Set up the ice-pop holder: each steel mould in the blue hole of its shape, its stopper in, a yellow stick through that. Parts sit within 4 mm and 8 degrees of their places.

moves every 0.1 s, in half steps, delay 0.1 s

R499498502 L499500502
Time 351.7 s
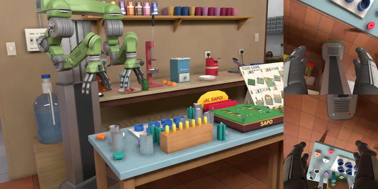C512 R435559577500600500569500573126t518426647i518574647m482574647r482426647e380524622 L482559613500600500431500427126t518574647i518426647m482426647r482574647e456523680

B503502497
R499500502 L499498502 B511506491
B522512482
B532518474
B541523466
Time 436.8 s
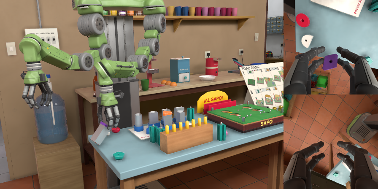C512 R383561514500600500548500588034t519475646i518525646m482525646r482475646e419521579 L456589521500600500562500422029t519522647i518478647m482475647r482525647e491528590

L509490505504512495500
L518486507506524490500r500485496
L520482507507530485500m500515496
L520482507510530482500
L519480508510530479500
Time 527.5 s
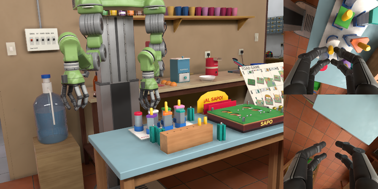C512 R426561502500600500586500448023t518481646i518520647m482519647r482480647e430521576 L504580557500600500573500432015t518515646i518484646m482490644r482508644e517540630

Lt500505500i500496500m500493501r500508501
Lt500504501i500497501m500492502r500510502
L502498501m500493502
L502496501m500495502r500506502
L500482503t500501500m500497501
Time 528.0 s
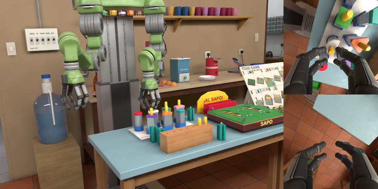C512 R426561502500600500586500448023t518481646i518520647m482519647r482480647e430521576 L504580557500600500573499432023t518519647i518480647m482482646r482518646e517540630

L503464500
L523454482
L543452461
L559470442
L569490433
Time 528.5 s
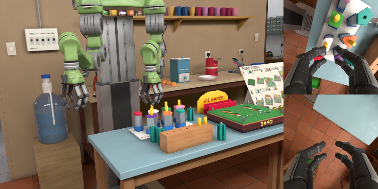C512 R426561502500600500586500448023t518481646i518520647m482519647r482480647e430521576 L510570551500600500573500432024t518520647i518480647m482480647r482520647e518533621

L575504430
L576506428
L576508428
L575508430
L575508430
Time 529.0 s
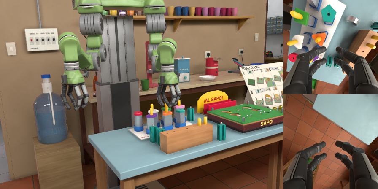C512 R426561502500600500586500448023t518481646i518520647m482519647r482480647e430521576 L530572530500600501573501432024t518520647i518480647m482480647r482520647e524529602

L575508430
L574508427
L572508430
L560512444
L543518461
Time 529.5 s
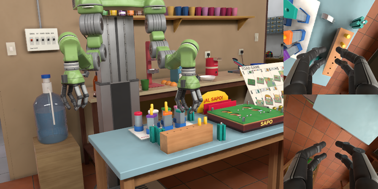C512 R426561502500600500586500448023t518481646i518520647m482519647r482480647e430521576 L550575509500600501573501432024t518520647i518480647m482480647r482520647e534520584

L522516480
L507510495
hold
L499502504
hold
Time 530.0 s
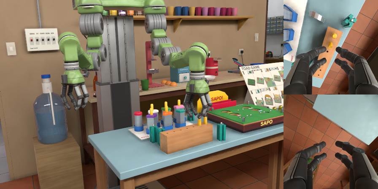C512 R426561502500600500586500448023t518481646i518520647m482519647r482480647e430521576 L553578506500600500573500432024t518520647i518480647m482480647r482520647e535519582

hold
L499514502
L499528502t500497500i500503500m500503500r500497500
L499532504t500495500i500505500m500506500r500495500
L500528503t500495500i500505500r500495500
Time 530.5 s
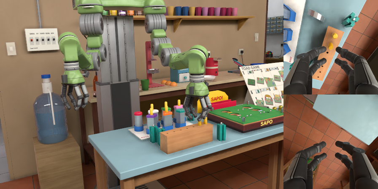C512 R426561502500600500586500448023t518481646i518520647m482519647r482480647e430521576 L553583506500600500573500432020t518518647i518482647m482482647r482518647e535521582

L500520503t500495500i500505500m500506500r500495500
L500508503t500495500i500505500m500504500r500495500
Lt500496499i500505498m500506498r500495498
Lt500494497i500510496m500509496r500491496
Lt500494497i500510495m500509496r500492496
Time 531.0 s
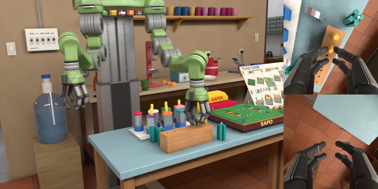C512 R426561502500600500586500448023t518481646i518520647m482519647r482480647e430521576 L553586506500600500573500432011t518513647i518487646m482491645r482510645e535521582

L502494504t500493497i500511496m500507497r500493497
L502478504r500495499
L500458503
L499434504
L498416509
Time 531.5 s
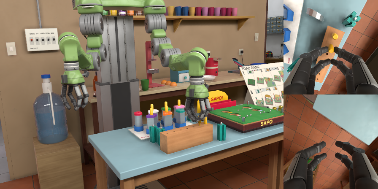C512 R426561502500600500586500448023t518481646i518520647m482519647r482480647e430521576 L553577506500600499573499432010t518513646i518487646m482494644r482507644e535520582

L490420534
L480440564
L474462588
L472476599
L471484603
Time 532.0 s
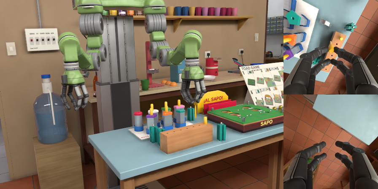C512 R426561502500600500586500448023t518481646i518520647m482519647r482480647e430521576 L548563523501600498573498432010t518513646i518487646m482494644r482507644e531523596

L469486602
L469486602
L470488598
L475496583
L480504561
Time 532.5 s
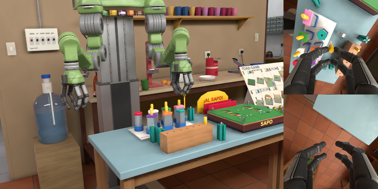C512 R426561502500600500586500448023t518481646i518520647m482519647r482480647e430521576 L541559547501600498573498432010t518513646i518487646m482494644r482507644e525525620

L490510534
L498512512
L500508503
hold
hold
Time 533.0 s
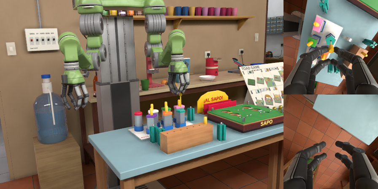C512 R426561502500600500586500448023t518481646i518520647m482519647r482480647e430521576 L540561552500600499573499432010t518513646i518487646m482494644r482507644e524526623

hold
hold
L499510504t500491497i500512496m500506498r500495498
L497520503i500513495m500507497r500493497
L497526503m500508497e499514504
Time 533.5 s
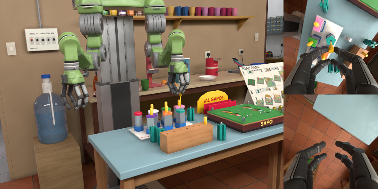C512 R426561502500600500586500448023t518481646i518520647m482519647r482480647e430521576 L539563553500600500573500432010t518513646i518487646m482494644r482506644e524528624

L500532503e498510509
L500548503t500491496e498516509
L500560503
L500558503
L500548503
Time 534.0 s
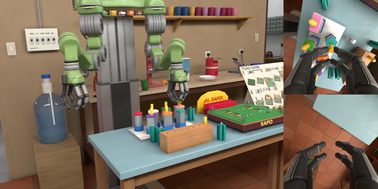C512 R426561502500600500586500448023t518481646i518520647m482519647r482480647e430521576 L539575553500600500573500432009t518512646i518487646m482494644r482506644e524533626

L500532503
L500516503t500493497i500510496m500505497r500495497
Lt500498499i500504499m500502499r500498499
L500502506t500501500i500499500m500499500r500501500
Lt500501500m500499500r500501500
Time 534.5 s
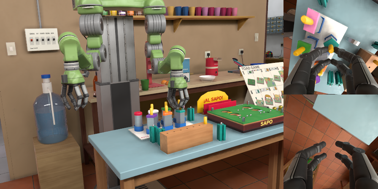C512 R426561502500600500586500448023t518481646i518520647m482519647r482480647e430521576 L539580553501600500573499432010t518513646i518487646m482494644r482507644e524535626

Lt500502500i500498500m500498500r500502500
Lt500502500i500498500m500498500r500502500
L500500503i500498500
Lt500502500i500497500m500497500r500503500
Lt500504500i500495500m500491501r500508501
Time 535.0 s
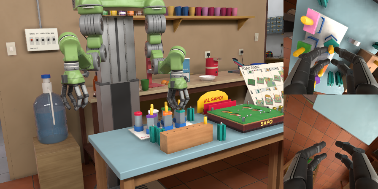C512 R426561502500600500586500448023t518481646i518520647m482519647r482480647e430521576 L539581553500600500573500432016t518516646i518484646m482491645r482509645e524536627

Lm500490501r500509501
Lr500508501
L500496500m500495501r500505501
L502480501
L503464497
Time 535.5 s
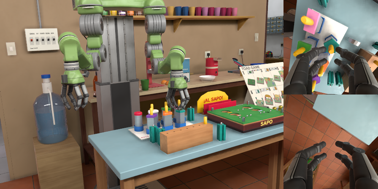C512 R426561502500600500586500448023t518481646i518520647m482519647r482480647e430521576 L539579553500600500573499432024t518520646i518480646m482481646r482519646e524535626

L514454478
L528454451
L540474427
L546496414
L549508408
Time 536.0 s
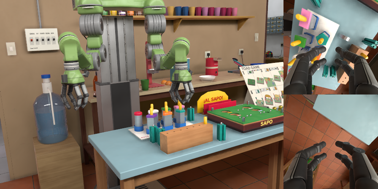C512 R426561502500600500586500448023t518481646i518520647m482519647r482480647e430521576 L547571538500600500573500432024t518520646i518480646m482481646r482520646e529528610

L547510409
L548510412
L547512416
L539516428
L528520448
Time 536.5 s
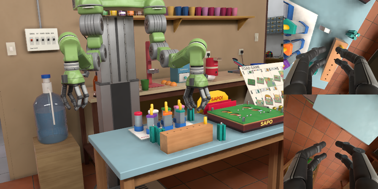C512 R426561502500600500586500448023t518481646i518520647m482519647r482480647e430521576 L558574516500600501573501432024t518520646i518480646m482481646r482520646e537520587

L516518474
L505512494
hold
L499500504
hold
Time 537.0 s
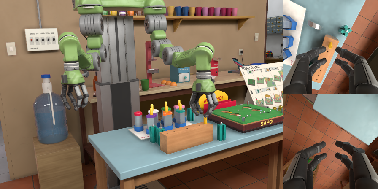C512 R426561502500600500586500448023t518481646i518520647m482519647r482480647e430521576 L560578510500600500573500432024t518520646i518480646m482481646r482520646e538519584

hold
L500514503
L500528503t500498500i500502500m500502500r500498500
L500534503t500496500i500504500m500504500r500496500
L500530503i500504500
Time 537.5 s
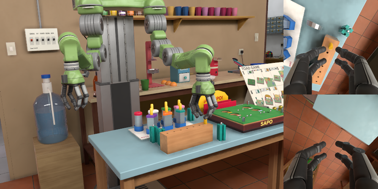C512 R426561502500600500586500448023t518481646i518520647m482519647r482480647e430521576 L560582510500600500573500432023t518519646i518480646m482481646r482519646e538521585

L500520503t500496500i500504500m500504500r500496500
L500508503t500496500i500504500m500504500r500496500
Lt500496500i500504500m500504500r500496500
Li500504500m500504500r500496500
Lt500498499i500504498m500503499r500497499
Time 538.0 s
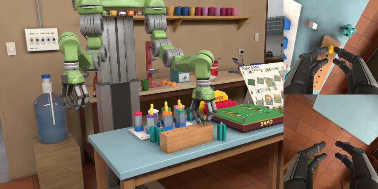C512 R426561502500600500586500448023t518481646i518520647m482519647r482480647e430521576 L560586510500600500573500432012t518513647i518485647m482488646r482513646e538522585

L500494503t500495498i500509496m500507497r500493497
L500476503t500494497i500509496
L500456503t500493497i500510496m500507497r500493497
L500426503i500509497
L493406505r500497499
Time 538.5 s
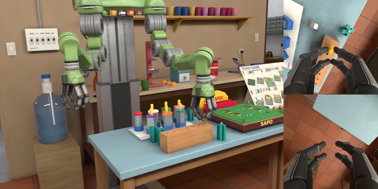C512 R426561502500600500586500448023t518481646i518520647m482519647r482480647e430521576 L560579510500600500573499432010t518513646i518487646m482493644r482507644e538519585

L460416516m500503499
L426442529
L404460537
L398468540
L396474543
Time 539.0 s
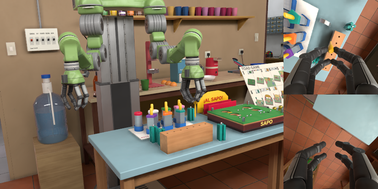C512 R426561502500600500586500448023t518481646i518520647m482519647r482480647e430521576 L542561517501600499573498432010t518513646i518487646m482494644r482507644e529518592

L397476545
L401476547
L399476549
L399476551
L403476554
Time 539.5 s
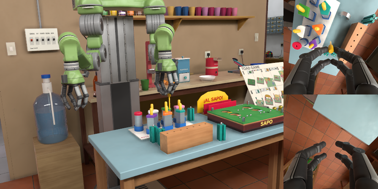C512 R426561502500600500586500448023t518481646i518520647m482519647r482480647e430521576 L515554530501600499573498432010t518513646i518487646m482494644r482507644e518518603

L403478557
L403484560
L407500561
L416520560e480498543
L440542544e490510536
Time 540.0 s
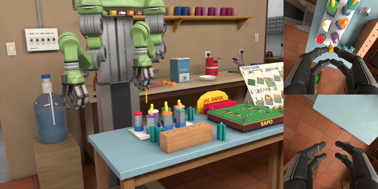C512 R426561502500600500586500448023t518481646i518520647m482519647r482480647e430521576 L490553546501600499573499432010t518513646i518487646m482494644r482507644e511517615

L468552526e496524520
L487542513
L497518503
hold
hold
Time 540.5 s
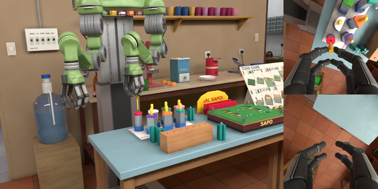C512 R426561502500600500586500448023t518481646i518520647m482519647r482480647e430521576 L486562548501600500573499432010t518513646i518487646m482494644r482507644e510522618

hold
L500508506t500492497i500511496m500504498r500495498
L502518504t500491497i500512496m500506498r500494498
L500528503
L502534501
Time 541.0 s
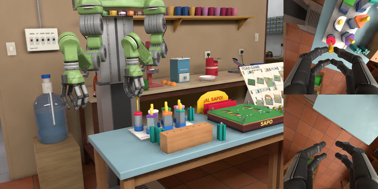C512 R426561502500600500586500448023t518481646i518520647m482519647r482480647e430521576 L486565549500600500573499432010t518512646i518487646m482494644r482506644e510524619

L502548501i500513495
L502558504
L502556504
L500546503
L500530503499500502500
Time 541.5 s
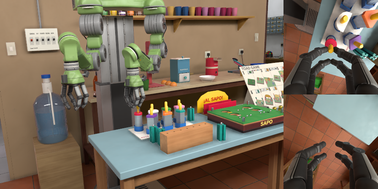C512 R426561502500600500586500448023t518481646i518520647m482519647r482480647e430521576 L486578549501600500573500432010t518512646i518487646m482494644r482506644e511532620

L502516504t500494497i500510496m500504498r500496498
L502504504t500498499i500503499m500502499r500498499
L502502504t500501500i500499500m500499500r500501500
Lt500501500i500498500m500499500r500501500
Lt500502500i500498500m500498500r500502500
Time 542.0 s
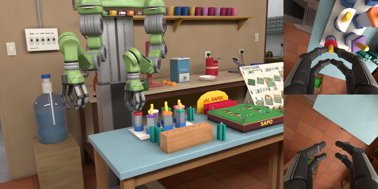C512 R426561502500600500586500448023t518481646i518520647m482519647r482480647e430521576 L486580549500600499573500432012t518513646i518486646m482493644r482507644e511533620

Lt500502500i500498500m500498500r500502500
hold
Lt500503500i500497500m500496500r500504500
Lt500505500i500496500m500491501r500508501
Lm500491502r500509502
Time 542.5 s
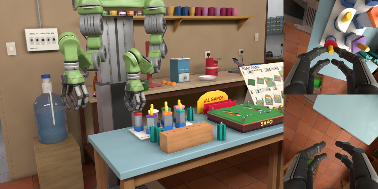C512 R426561502500600500586500448023t518481646i518520647m482519647r482480647e430521576 L486580549500600500573500432019t518517646i518482646m482489644r482512644e511533620

Lm500492502
L502496501r500505501
L502482501
L503466505
L514454524m500499500
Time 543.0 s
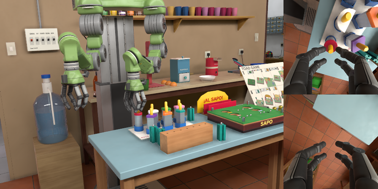C512 R426561502500600500586500448023t518481646i518520647m482519647r482480647e430521576 L486577549500600499573500432024t518520646i518480646m482481646r482520646e511531620

L525446545
L537452562
L545458574
L548464577
L545468571
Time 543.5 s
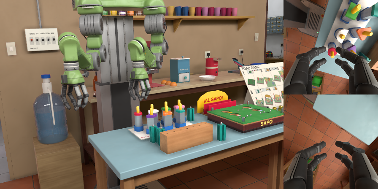C512 R426561502500600500586500448023t518481646i518520647m482519647r482480647e430521576 L495565563500600498573499432024t518520646i518480646m482480646r482520646e517526636

Re500498500 L533476554e514492546
L522484536e508498528
L512494520e503496513
L504498508e500496503
Le500498497
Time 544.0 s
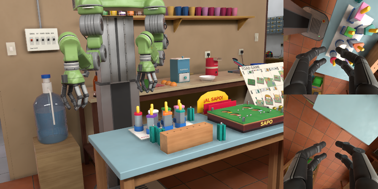C512 R426561502500600500586500448023t518481646i518520647m482519647r482480647e430521576 L502561573500600499573500432024t518520646i518480646m482480646r482520646e519525643

hold
hold
hold
hold
L500500503
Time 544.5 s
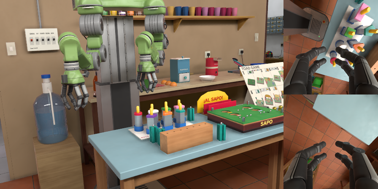C512 R426561502500600500586500448023t518481646i518520647m482519647r482480647e430521576 L502561573500600500573500432024t518520646i518480646m482480646r482520646e519525643

hold
hold
hold
hold
hold
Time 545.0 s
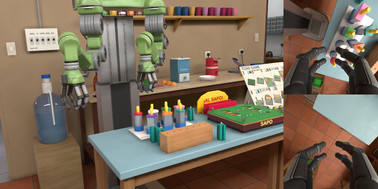C512 R426561502500600500586500448023t518481646i518520647m482519647r482480647e430521576 L502561573500600499573500432024t518520646i518480646m482480646r482520646e519525643

done
